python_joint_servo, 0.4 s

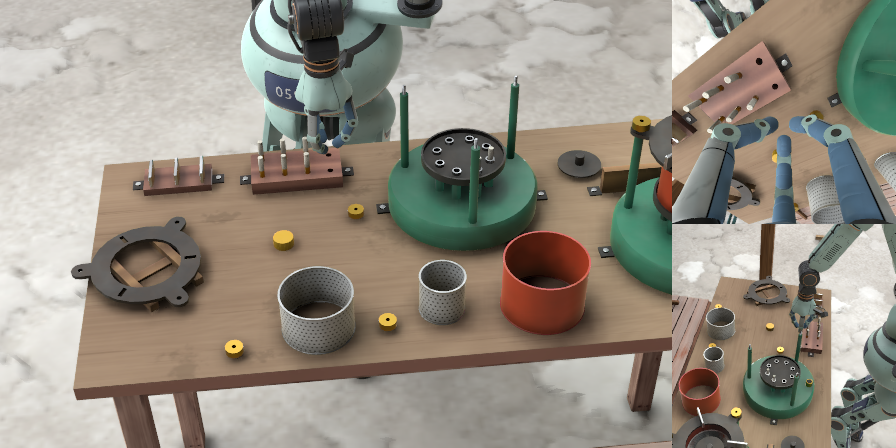R joints -23 16 128 -6 29 -23, 325 146 119, 0 1 -100, 64 77 0, 16, tips 0 -16 146, 14 8 147, -14 8 147. Torso joints 278. Base. Camera 1800 667 1289, -71 -25 -66, -29 96 -5
arm.servo_j([-0.401, 0.271, 2.243, -0.097, 0.506, -0.394])
arm.gripper.move(0.016)
arm.move_thumb(0.000, -0.016, 0.146)
arm.move_index(0.014, 0.008, 0.147)
arm.move_middle(-0.014, 0.008, 0.147)
torso.move(0.278)
base.move(0.000, 0.000, 0.000)

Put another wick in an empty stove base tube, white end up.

arm.servo_j([-0.298, 0.339, 2.356, -0.146, 0.326, -0.388])
arm.move_index(0.014, 0.008, 0.146)
arm.move_middle(-0.014, 0.008, 0.146)
